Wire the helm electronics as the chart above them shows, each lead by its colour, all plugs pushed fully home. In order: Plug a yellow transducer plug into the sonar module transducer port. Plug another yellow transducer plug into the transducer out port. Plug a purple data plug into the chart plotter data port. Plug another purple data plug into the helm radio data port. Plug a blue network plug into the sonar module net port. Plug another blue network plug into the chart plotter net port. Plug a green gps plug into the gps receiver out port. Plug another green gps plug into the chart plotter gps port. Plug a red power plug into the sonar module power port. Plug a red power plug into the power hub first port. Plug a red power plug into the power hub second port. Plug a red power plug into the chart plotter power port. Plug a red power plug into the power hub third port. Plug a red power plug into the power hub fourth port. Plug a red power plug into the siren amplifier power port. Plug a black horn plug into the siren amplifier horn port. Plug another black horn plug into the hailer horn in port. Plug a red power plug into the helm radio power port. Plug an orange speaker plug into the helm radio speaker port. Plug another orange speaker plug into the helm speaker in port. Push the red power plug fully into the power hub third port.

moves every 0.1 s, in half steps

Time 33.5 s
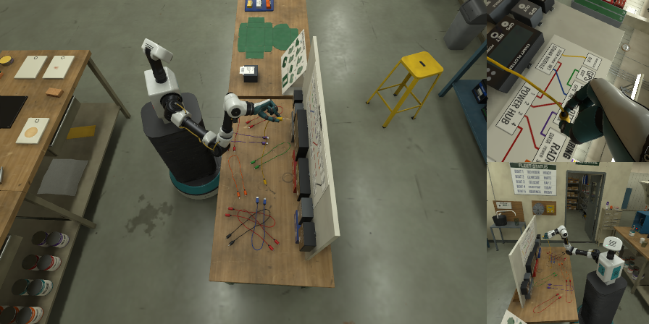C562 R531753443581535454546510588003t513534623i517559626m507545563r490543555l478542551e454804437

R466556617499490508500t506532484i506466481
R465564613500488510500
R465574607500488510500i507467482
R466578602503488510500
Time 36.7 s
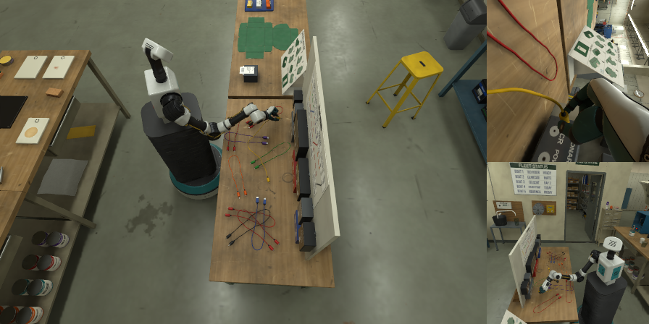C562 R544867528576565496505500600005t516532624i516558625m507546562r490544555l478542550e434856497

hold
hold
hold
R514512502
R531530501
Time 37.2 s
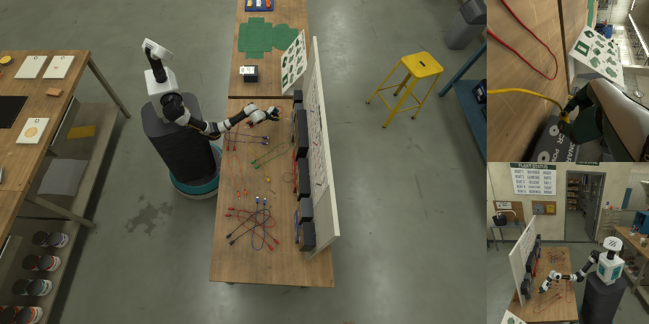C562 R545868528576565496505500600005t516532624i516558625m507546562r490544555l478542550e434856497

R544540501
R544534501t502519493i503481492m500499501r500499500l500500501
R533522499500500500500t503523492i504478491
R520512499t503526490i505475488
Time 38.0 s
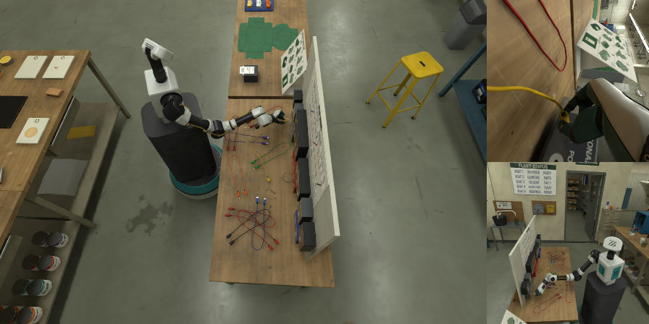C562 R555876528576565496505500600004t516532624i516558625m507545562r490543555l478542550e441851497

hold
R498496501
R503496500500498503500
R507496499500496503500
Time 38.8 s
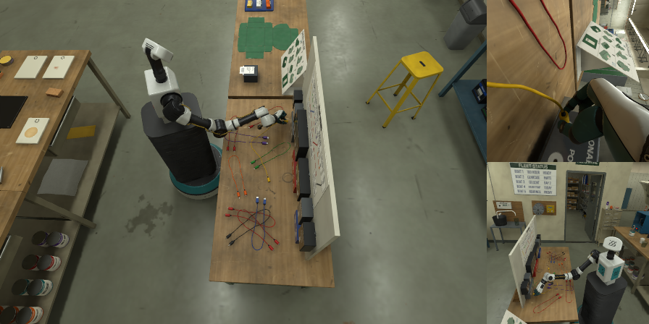C562 R558876528574567499502500600004t516533624i517559625m507546562r490543555l478542551e446847496

R504496502
R504496499
R504496499
R506494501
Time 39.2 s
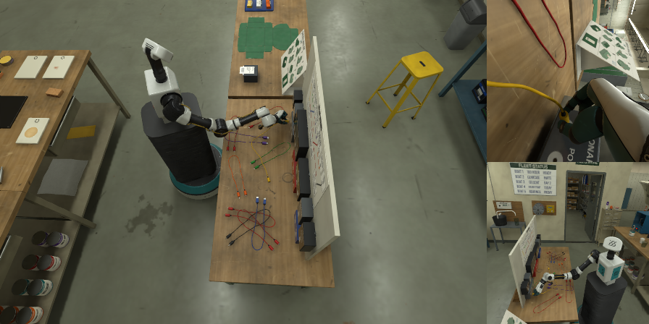C562 R560876527574567499501500600004t516533624i517559625m507546562r490543555l478542551e447845496

R504496502
R504496502
R507496502t501517494i502482493
R508496501t501520493i503479492
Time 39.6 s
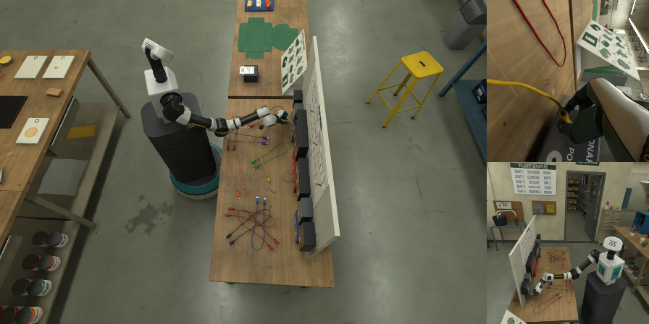C562 R561876528574567499501500600004t517533624i516558625m507546562r490543555l478542551e448844496

R508496501t501524491i504476489
R497496500t502528488i505472486
Rt502529488i503471485
R494498502
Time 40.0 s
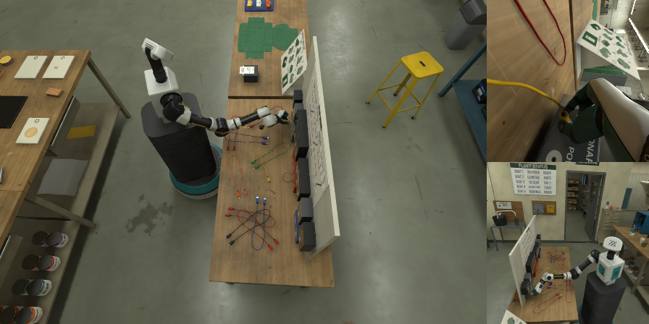C562 R561876527574567499502500600004t516533624i516558625m507546562r490543555l478542551e448844496

Ri506472486
hold
hold
R497496503t503524491i505477490m500500499r500501499l500501500
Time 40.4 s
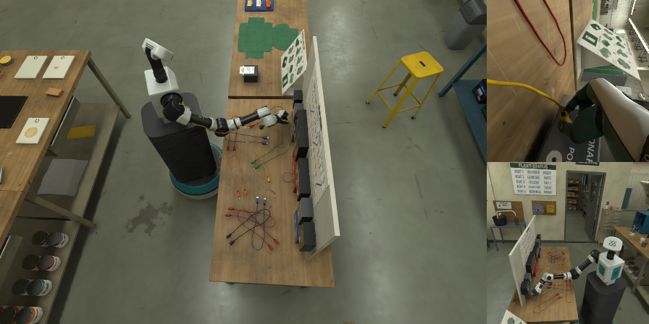C562 R561876527574567499502500600004t516533624i516558625m507546562r490543555l478542551e448844496

R500494500500500503500t502515495i503485494l500501499
R503492500501500504500
R507492499l500499500
R509494498i502484494m500500501r500500501
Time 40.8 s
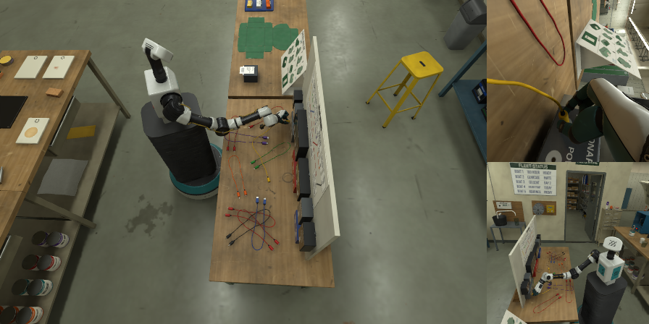C562 R562876528572569499501499600004t517532624i517558625m507546562r490544555l478542550e450843496

R510496497t500520493i503480492
R510494497t500523491i504477490
R512494496t500526489i504473487
R515494496499500498500t500529487i504470485
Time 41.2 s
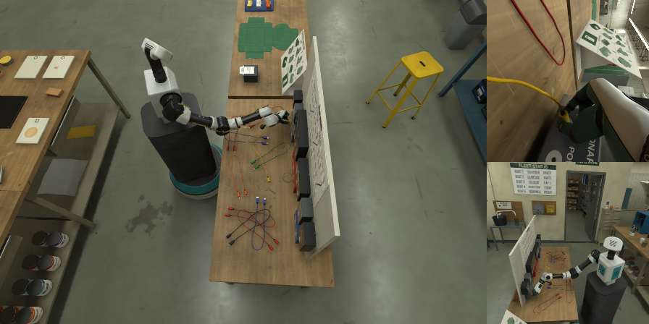C562 R562876527572569500501499600003t518533623i516558625m507546563r490544556l478541550e451841496

R516492495t501532485i507467483
R518494493t501532485i506467482
R521494494
R521494494
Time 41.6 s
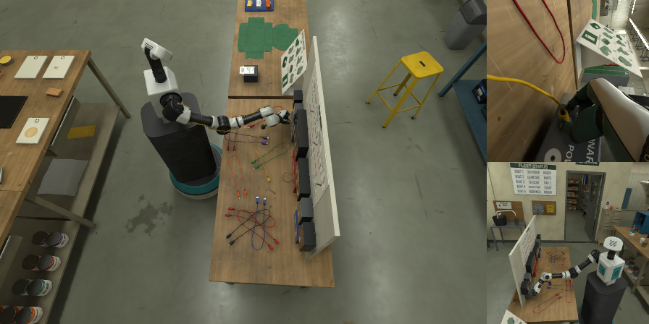C562 R564876527572570500501499600003t518534623i516558625m507546563r490544556l478541550e453839497

R518492493
R522492492
R525494493
R527494492
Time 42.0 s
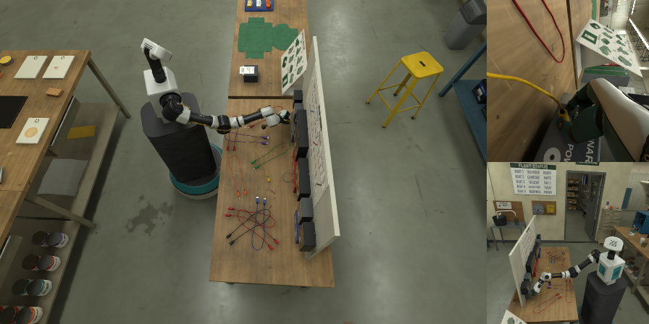C562 R564876527571570500500499600003t520534623i516558625m507546563r490544556l478541550e454838497

R501500502500500500500
hold
hold
hold
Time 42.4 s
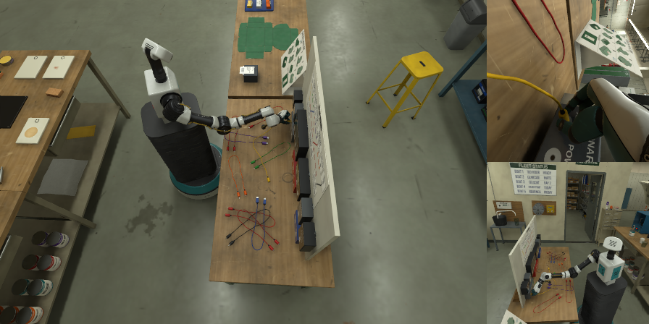C562 R564876527571570501500499600003t519534623i516559625m507546563r490544556l478541550e453839496

hold
R506500501
R498498501500500500500
hold
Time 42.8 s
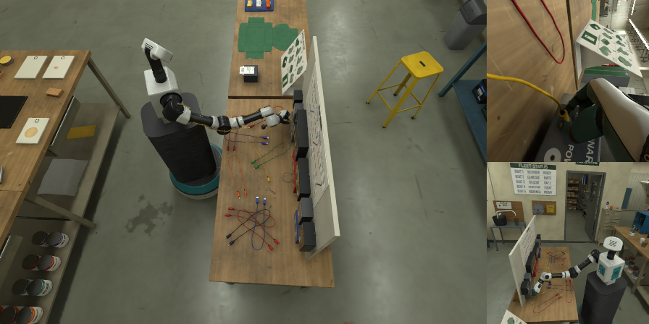C562 R564876527571570500500499600003t519534623i516559625m507546563r490544556l478541550e453839496

Rt501532485
hold
R497496503
hold
hold
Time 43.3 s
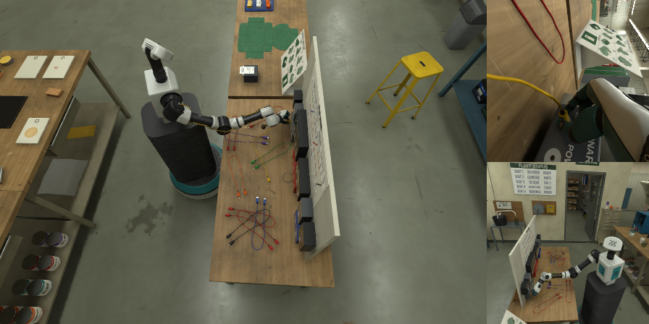C562 R564876527571570500500499600003t519534623i516558625m507546563r490544556l478541550e453839496

hold
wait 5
R498496501t501522492i504477490
R501498502t500505498i501494498
R504500502t500499500i499502500
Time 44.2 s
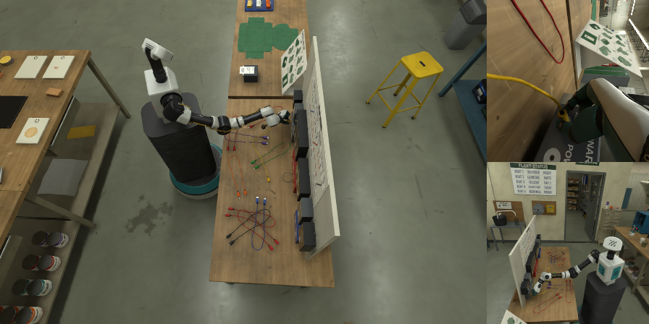C562 R564876527571570500500499600004t520533624i517559626m507546563r490544556l478541550e453839496

Rt499497500i499504500
R503500500t499494500i499507500m500500501r500499501l500500501
Rt497490500i499511500m500498504r500498503l501498503
Rt496491501i499508500m500498507r500498507l500499504
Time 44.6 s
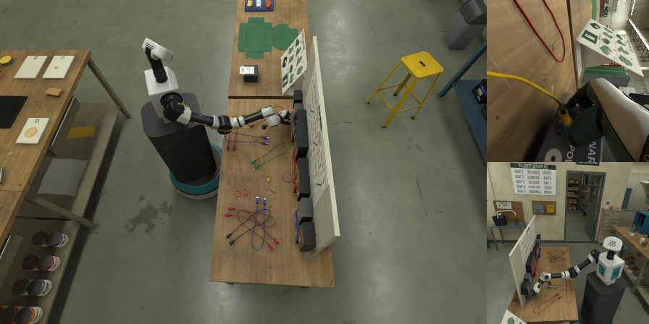C562 R565876527571570501500499600014t518526624i515566625m507545564r490543557l478541551e454838497

Rt497496501m500499504r500499504l501499506
Rm499500506r500497504l501499505
Rt498501500m499500505r500498503l501500503
Rt498501500m500500505l500500502
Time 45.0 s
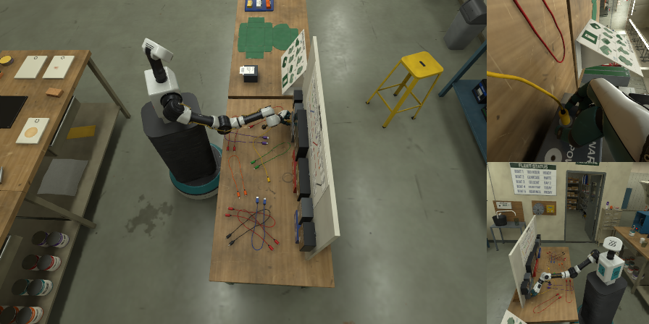C562 R564876527571570500500499600019t516522625i515571626m506543571r490540563l479539557e453838497

Rm500500502r500500502l500500502
Rt497501500m500500501r500500502
Rm500500501
Rr500501501
hold
R497490503
R487478503t496501500
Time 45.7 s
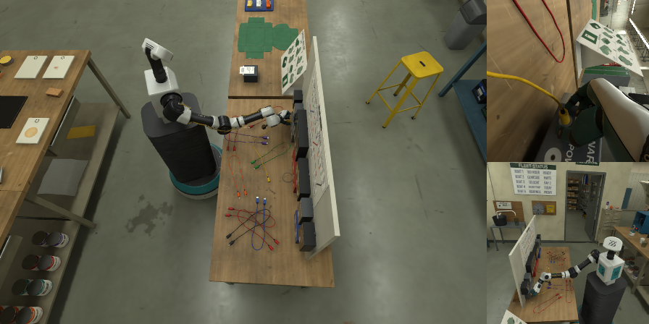C562 R564876527571570500500499600018t515524625i515571626m506543574r490540566l478539559e453838496

R477466500t497500499
R465460492500504500500t499500500
R456460474502510499500t502499500
R445468447504516499500
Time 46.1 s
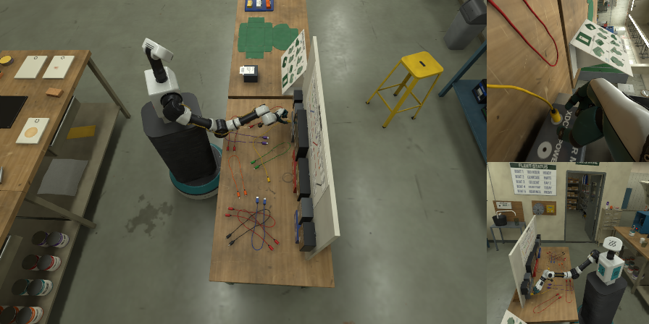C562 R557868524571570498505498600018t514523624i515571626m506543574r490540566l478539559e448845494

R436478420506524501500
R434486404504530502500
R436492398505534503500
R442496393505536506500
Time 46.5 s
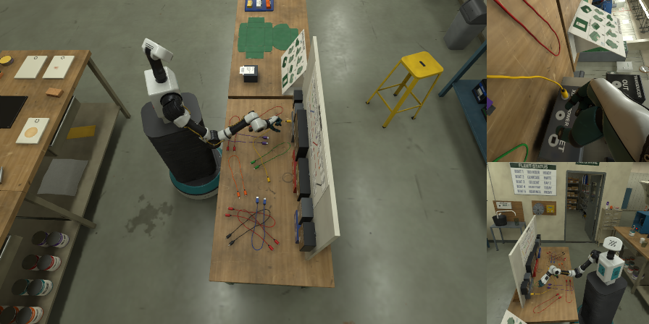C562 R544866504568572486525495597019t515523624i515571626m506543574r490540566l478539559e435856481

R450496389506540508500
R457496383506542511500
R463496381506544511500
R467496383504544512500
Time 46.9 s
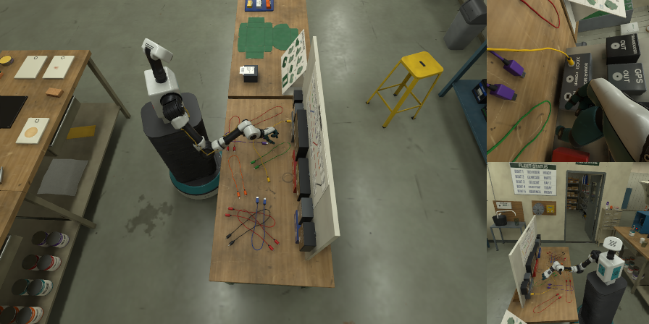C562 R536866480557577471552493585019t515523624i515571626m506543574r490540566l478539559e426857462

R469498381506546513500
R471496380507548512500
R472496379506548511500
R472496379506548511500
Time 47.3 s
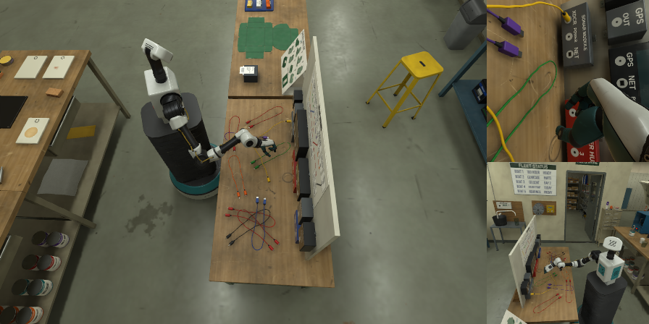C562 R530867458541582461574495567019t515523624i515571626m506543574r490540566l478539559e420851444

R472498382506550511500
R473498383505550509500
R475498392503546507500
R481496415502536506500
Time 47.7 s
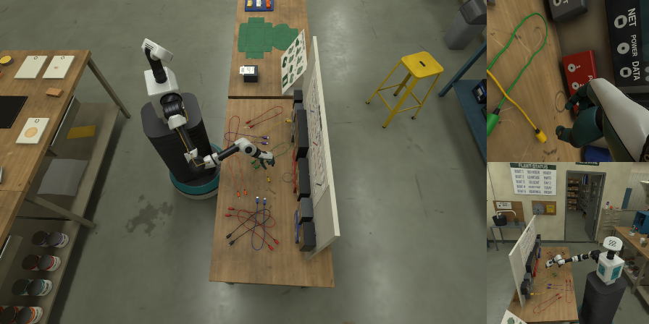C562 R524867432520586453593498536019t515523624i515571626m506543574r490540566l478539559e416839428

R485496446501524504500
R491496476500512503500
R497496493
hold
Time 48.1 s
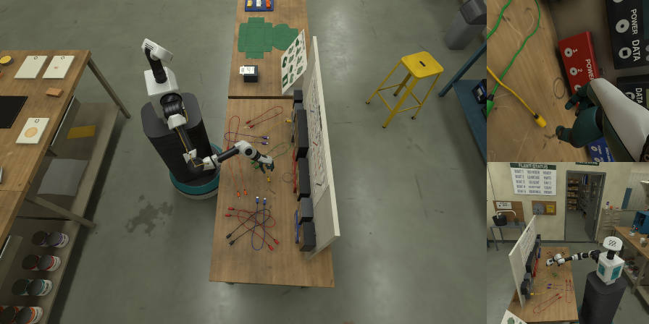C562 R522867427514587452596500529019t515523624i515571626m506543574r490540566l478539559e415835424

hold
R502514496486504496500
R502534490470508491500
R504552489460510488500
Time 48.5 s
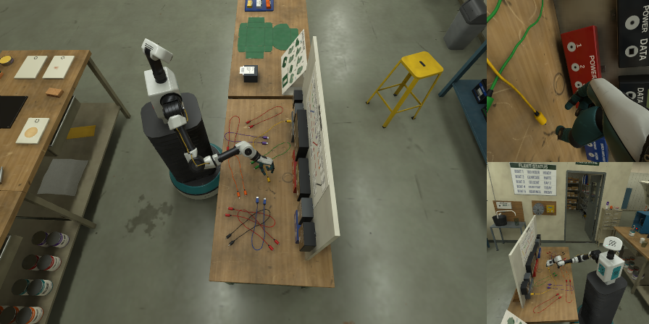C562 R523871425516579441597500525019t515523624i515571626m506543574r490540566l478539559e415841430

R506554488457510488500
R504550492465508492500
R502544496476504496500
R499534498
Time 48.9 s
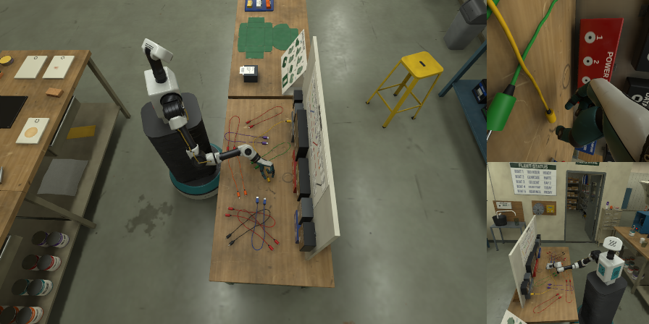C562 R524881422516565426598500521019t515523624i515571626m506543574r490540566l478539559e415853444

R498530501496500498500
R498522501
R498514501
R498504501
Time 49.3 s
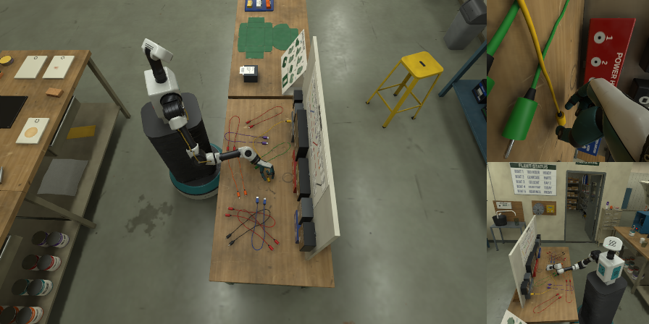C562 R524885422516564425598500521019t515523624i515571626m506543574r490540566l478539559e414855447

R498500501
hold
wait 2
R498498501
R498500501
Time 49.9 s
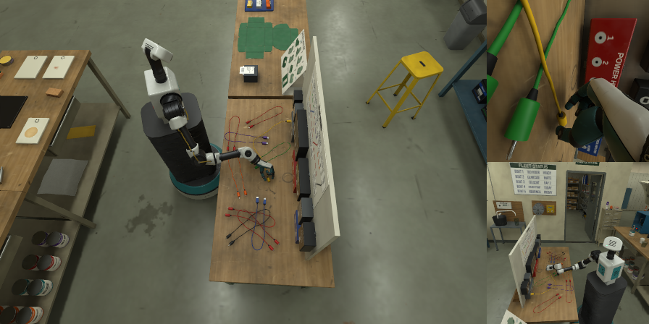C562 R524886422516564425598500521019t515523624i515571626m506543574r490540566l478539559e414855447

R498502501
R498502501
R498504501
R498502501
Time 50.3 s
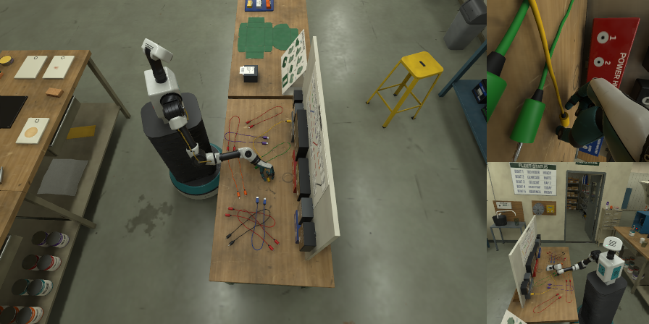C562 R524887422516564425598500521019t514523624i515571625m506543574r490540566l478539559e414856447

R498502501
R498496501
hold
hold
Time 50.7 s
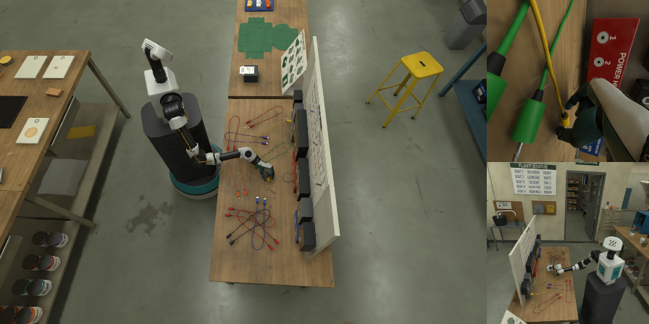C562 R524887422516564425598500521019t514523624i515571625m506543574r490540566l478539559e414856447

hold
Rt501501500
hold
Rt501506500i500495500
hold
Ri500494500
Rt500505500i500494500
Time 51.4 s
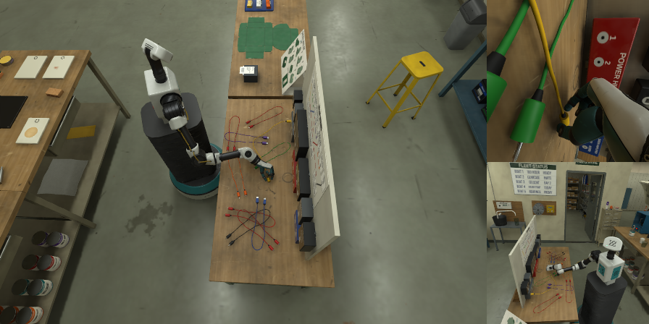C562 R524887422516564425598500521012t515528625i515566626m506543574r490540566l478539559e414856447

R498496501t500505500i500494500
Ri500494500
Rt501505500i501494500
Rt501503499i501496499
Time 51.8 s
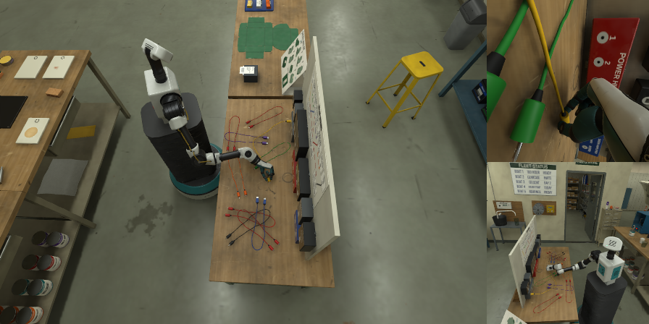C562 R524887422516564425598500521005t515532625i515561626m506543574r490540566l478539559e414855447

Rt502515495i503485494m500500498r500500498l500500499
Rt503525489i505475488m500500497r500500497l501500497
Rt503529487i505472486
Rt502520493i504480492m500500497r500500497
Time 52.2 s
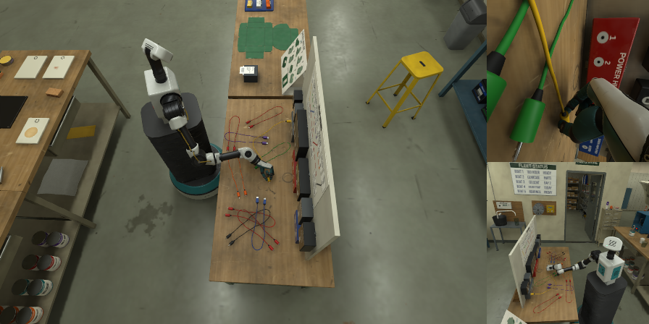C562 R524887422516564425598500521003t515533624i516559625m507544572r490540564l479539558e414855447

Rt502515495i503485494m500500497r500500497l501500498
Rt501517494i502483493m500500497l501500498
Rt503521492i502480491m500500497r500500497l500500498
Rt502516495i502484494m500500497l500500498
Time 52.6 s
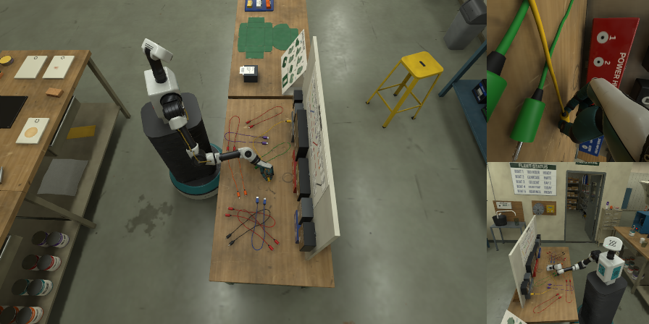C562 R524887422516564425598500521003t515533624i516559625m507544568r491540560l479539555e414855447

Rt502517495i502483494m500500497r499500497l500500498
Rt503521492i502479491m500500497r499501498l500501498
Rt503516495i502484494m500500497r500501498l500501498
Rt503517494i503483493
